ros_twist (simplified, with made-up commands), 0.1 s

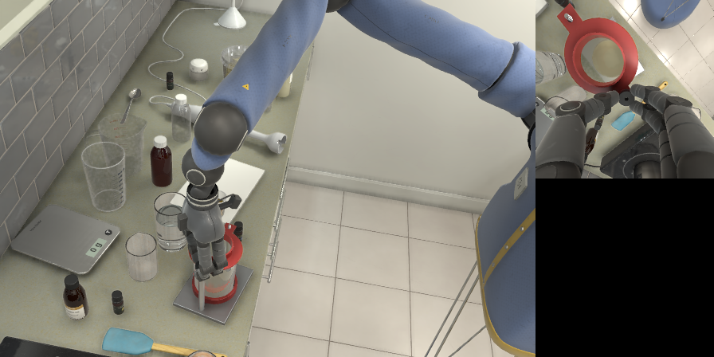R 761 120 1078, 0 1 -100, -65 76 1, 16, tips 0 -20 176, 15 18 178, -15 19 178. Base. Camera 559 892 2022, 8 -75 -66, -98 -18 8

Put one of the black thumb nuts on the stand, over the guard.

twist: {linear: {x: 0.000, y: 0.000, z: 0.000}, angular: {x: 0.00, y: 0.00, z: 0.00}}
gripper: {position: 0.017}
thumb: {thumb_x: 0.000, thumb_y: -0.031, thumb_z: 0.006}
index: {index_x: 0.000, index_y: 0.023, index_z: 0.004}
middle: {middle_x: 0.000, middle_y: 0.027, middle_z: 0.005}
cmd_vel: {linear: {x: 0.000, y: 0.000}, angular: {z: 0.00}}
